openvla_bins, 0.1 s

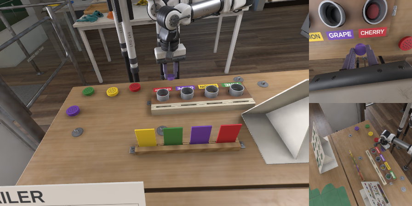R 68 -119 700, 9 72 69, -98 17 -4, 29. Base. Camera 478, -9 -72 -68

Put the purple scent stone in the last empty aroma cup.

137 133 115 128 128 128 0 128 128 128
